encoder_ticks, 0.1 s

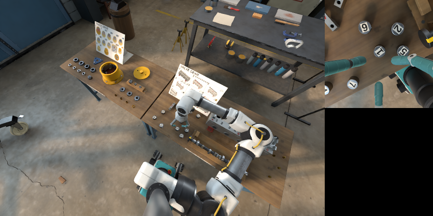R joints 101 19 -91 105 -84 89 61, 411 56 146, 0 0 -100, -91 -41 0, 50, tips 0 -32 199, 27 16 199, -27 15 199. Torso joints 309. Base. Camera 93 24 1013, 39 21 -90, 46 -89 0
3195,2267,1007,3240,1094,3064,2746,50,0,-32,199,27,16,199,-27,15,199,309,0,0,2048

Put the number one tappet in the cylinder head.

3187,2268,1001,3243,1084,3057,2747,50,0,-31,200,28,16,199,-27,15,199,309,0,0,2048
